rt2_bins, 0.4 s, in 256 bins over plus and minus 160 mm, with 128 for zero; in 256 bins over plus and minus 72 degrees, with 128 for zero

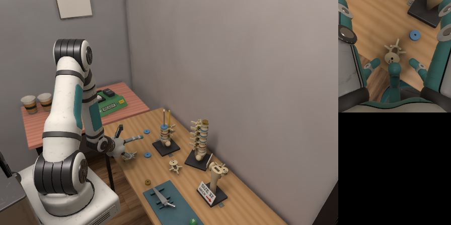R 451 273 88, 66 19 -72, -40 -73 -56, 102, tips 0 -113 134, 103 -33 136, 25 35 147, 12 -17 93, -41 -13 147. Base. Camera -75 -541 963, 60 57 -56, 70 -72 1

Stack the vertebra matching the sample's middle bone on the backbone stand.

0 128 131 112 128 127 129 92 128 128 128 128 128 128 128 128 128 128 128 128 128 128 128 128 128 128
